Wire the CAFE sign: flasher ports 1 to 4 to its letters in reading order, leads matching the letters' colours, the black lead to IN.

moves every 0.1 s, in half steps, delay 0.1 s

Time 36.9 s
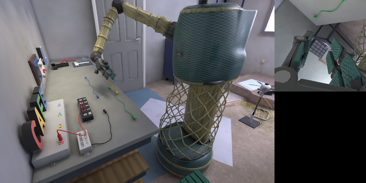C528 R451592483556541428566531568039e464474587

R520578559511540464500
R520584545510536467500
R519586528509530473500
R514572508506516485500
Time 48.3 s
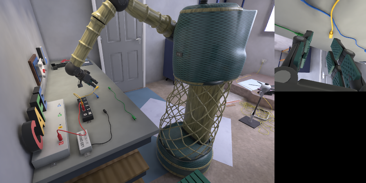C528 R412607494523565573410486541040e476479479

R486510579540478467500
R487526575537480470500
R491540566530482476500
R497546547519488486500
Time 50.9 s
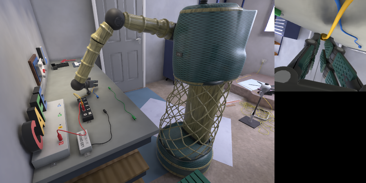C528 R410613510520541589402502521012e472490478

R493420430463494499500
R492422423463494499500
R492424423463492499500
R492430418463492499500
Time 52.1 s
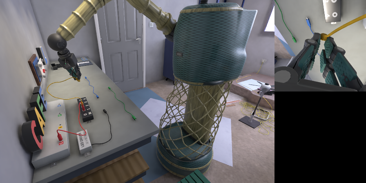C528 R402577448507595531401509496012e478458496

R490504387461492501500
R488506386461492501500
R487510388461492499500
R488522390460492498500
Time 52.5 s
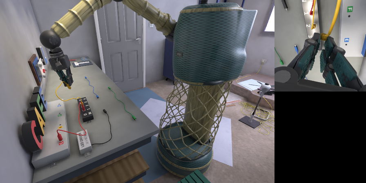C528 R400577422506600504401507487012e473465496

R490534396461492501500
R490544407462494501500
R493548421465494500500
R496544439472496499500
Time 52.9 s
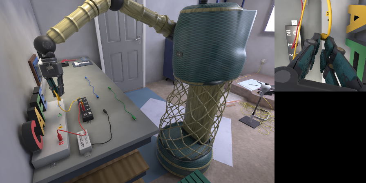C528 R397584400507597478402502480012e466479496

R495532461480498500500
R499518482
R502508496
hold
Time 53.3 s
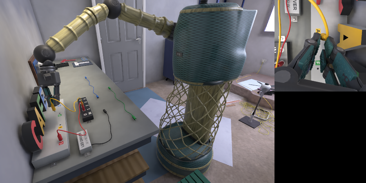C528 R396589392507594467402500478012e464484496

hold
hold
R502502505
hold
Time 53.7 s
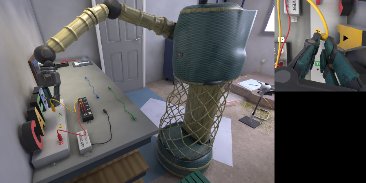C528 R396590392507594467402500478012e464484496

hold
R501504503
R503520503497498501500
R503540503
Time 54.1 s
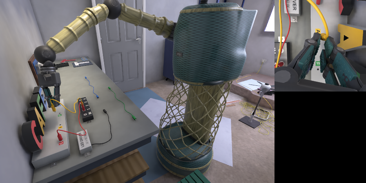C528 R396591392507594467402500478012e464485496

R502558505
R502564505499500502500
R503562503
R501548503497500503500
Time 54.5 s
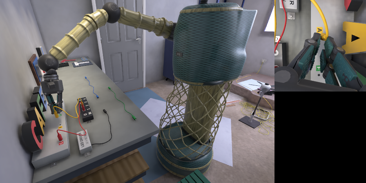C528 R397602392507594466403499477012e462491495

R503536503
R500524504
R501520503
R503520503
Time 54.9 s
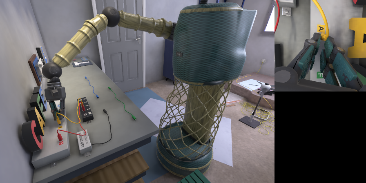C528 R397611392506593465403498477012e461497495

R503524503
R502528501
R502526501503500499500
hold
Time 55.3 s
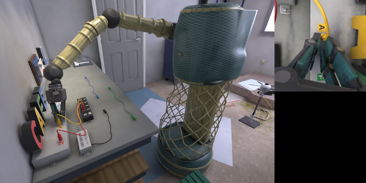C528 R397613392506593464403497478012e460498495

hold
hold
R504508502
R504498502
R504496502
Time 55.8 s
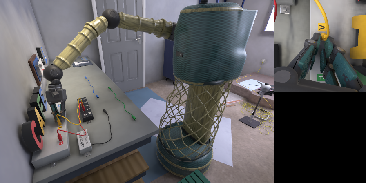C528 R397613392506593464403498478012e461498495

hold
hold
R502500501
R502502501500498500517
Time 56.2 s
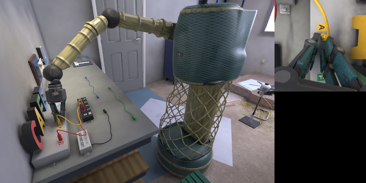C528 R397613392506594465403498478012e461497494

hold
hold
R500500504
R502496505
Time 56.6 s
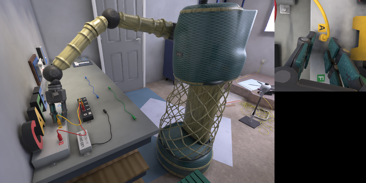C528 R397613392506594465403498477029e461498494

R501474507
R500450511500500500511
R497426518
R498412525502500501500
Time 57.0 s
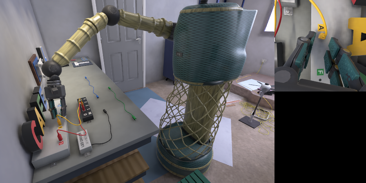C528 R397603394506594465403498477040e462490497

R503406538510500502500
R513412556519498506500
R528436577528496510500
R538462599534496512500
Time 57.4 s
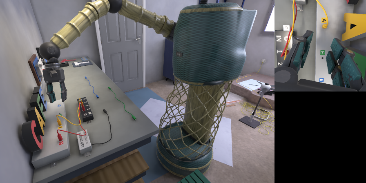C528 R399585405502597477403496476040e468470500

R544476610536496511500
R544480610536496511500e555426484
R546486611536494511500
R546490611538494512500
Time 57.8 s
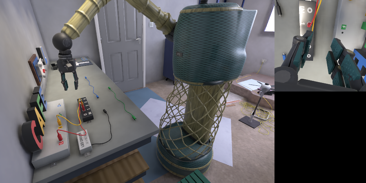C528 R409580429493600503404494471040e481451500

R546492611538496514500
R544494610536496513500
R544498610536496511500
R545502613538496512500
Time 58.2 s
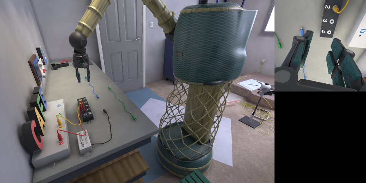C528 R417578449484596525406493467040e492441494

R546502611538496512500
R547500609536496511500e553492449
R544504610536496513500e533498469
R543510612536496513500e507504488
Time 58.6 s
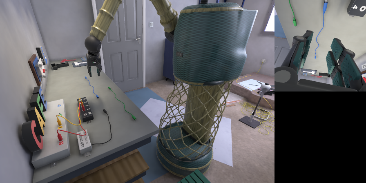C528 R429578476473582551408494461040e508434483

R543520608536496511500e482514501
R543532603536496513500e472530490
R538556590536496513500e455556474
R532578572536496513500e428588471
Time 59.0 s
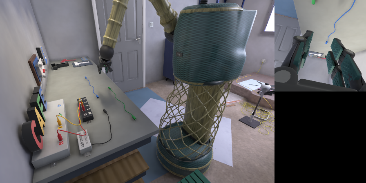C528 R437583496465566567410496458040e506436483

R520600550536496513500e427618447
R510610533534496512500e443644419
R506604522530496511500e436640446
R502592520523496508500e418626498
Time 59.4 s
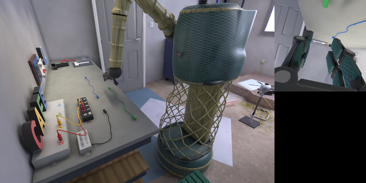C528 R440607506458540581411499454040e489465472

R495574522511498505500e436594512
R494554519504500502500e468562499
R499526508e490530493
Re497512497
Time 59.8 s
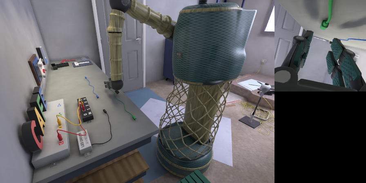C528 R439618509457535583411501454040e480478473

hold
hold
R501502503
hold
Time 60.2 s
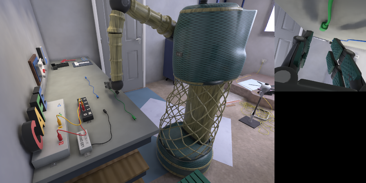C528 R439618509457535583411500453040e480479473

R502500501
R502502501
hold
hold
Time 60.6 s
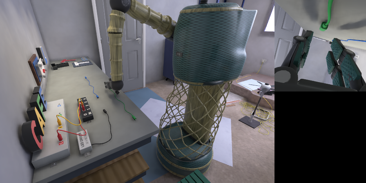C528 R440618508457535583411500453040e480479473

hold
hold
R502506505499500502484
R503512508
